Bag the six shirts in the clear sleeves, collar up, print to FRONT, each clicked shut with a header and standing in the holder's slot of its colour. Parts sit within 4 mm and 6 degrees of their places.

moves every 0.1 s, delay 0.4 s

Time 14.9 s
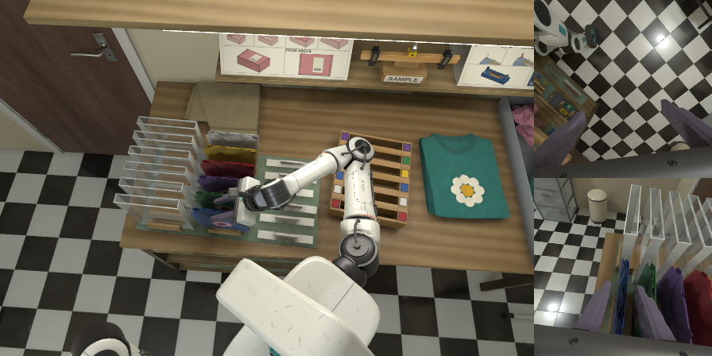C567 R459756335434574507510500599042e564730369 L387734186498600510438506422128e428666243

hold
hold
hold
hold
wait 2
R500493500
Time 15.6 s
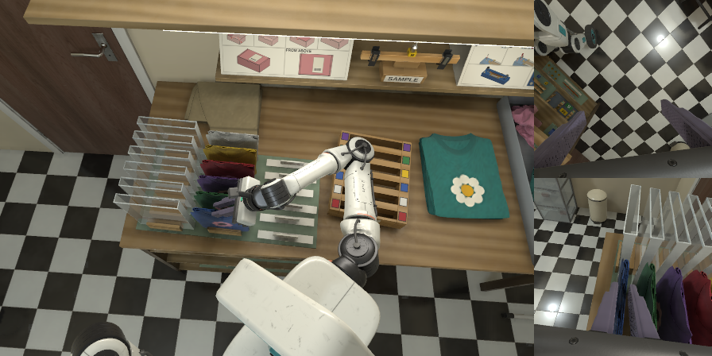C567 R459756336434574507510500599018e564730369 L387734186498600510438506422128e428667243

R500483500
R499469500
R499456500500501500500
R500449500
R501446500
R501445500500500501500e485471501 Le500500500
R501445500
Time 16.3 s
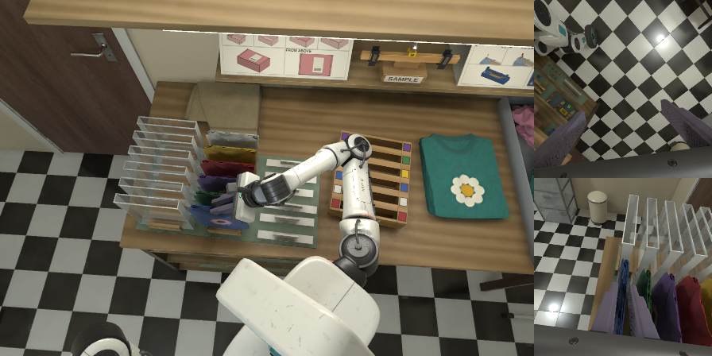C567 R459744336434575507511500599018e559724371 L387734186498600510438506422128e428667243

R501445500
R501446500
R499448501
R495452503e491468493
R481467512e493474493
